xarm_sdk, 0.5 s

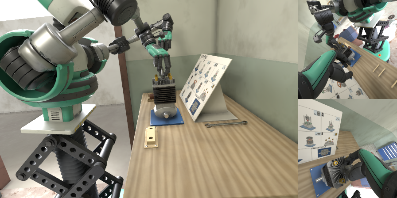R 420 100 218, 0 1 -100, 61 -79 -1, 15, tips 15 33 124, 23 61 125, 7 64 126, -10 42 57, -22 42 52. L 443 346 282, 0 0 -100, 34 94 0, 20, tips 15 -30 124, 24 -65 126, 7 -64 125, -10 -40 66, -21 -39 59. Base. Camera 373 -680 347, -4 95 -30, 100 1 -9
right.set_servo_cartesian([419.6, 100.2, 218.1, -179.5, -0.3, 37.6])
right.set_gripper_position(131)
right.move_thumb(15.3, 32.6, 124.0)
right.move_index(23.4, 60.9, 125.2)
right.move_middle(6.8, 63.9, 126.0)
right.move_ring(-9.6, 42.2, 57.2)
right.move_little(-21.5, 41.6, 51.8)
left.set_servo_cartesian([442.7, 345.5, 281.7, -179.7, 0.1, 160.4])
left.set_gripper_position(177)
left.move_thumb(15.3, -29.6, 124.4)
left.move_index(23.6, -64.7, 125.8)
left.move_middle(6.6, -64.3, 125.4)
left.move_ring(-9.6, -40.0, 66.0)
left.move_little(-21.4, -39.2, 59.4)
base.move(0.0, 0.0, 0.0)

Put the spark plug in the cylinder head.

right.set_servo_cartesian([418.1, 99.6, 217.6, -179.7, 0.0, 24.6])
right.set_gripper_position(193)
right.move_thumb(15.5, 28.7, 123.9)
right.move_index(23.7, 65.5, 125.1)
right.move_middle(6.9, 67.0, 126.0)
right.move_ring(-9.7, 42.2, 57.7)
right.move_little(-21.0, 41.2, 52.3)
left.set_servo_cartesian([442.0, 344.8, 282.1, -179.7, 0.1, 160.4])
left.move_thumb(15.1, -29.5, 124.9)
left.move_index(24.2, -64.9, 125.7)
left.move_middle(6.6, -64.4, 125.3)
left.move_ring(-9.6, -40.0, 66.1)
left.move_little(-21.0, -39.3, 58.6)
base.move(0.0, -0.1, 0.0)
